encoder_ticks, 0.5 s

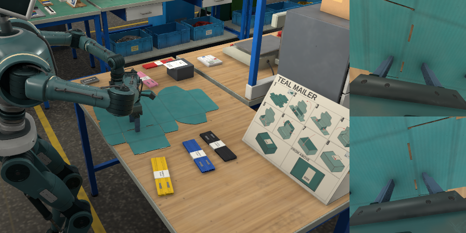R joints 78 32 -99 100 78 -77 71, 428 -110 15, -1 0 -100, -2 -100 0, 75. L joints 71 33 -90 100 72 -83 67, 432 110 15, 1 0 -100, -3 -100 0, 75. Torso joints 429. Base. Camera 83 -1348 849, 34 78 -53, 91 -41 -1
2935,2414,922,3187,2934,1169,2856,75,2854,2418,1026,3185,2869,1105,2810,75,429,0,0,2048

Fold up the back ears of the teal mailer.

2931,2384,926,3092,2948,1176,2742,75,2845,2402,1033,3138,2870,1116,2834,75,427,0,0,2048
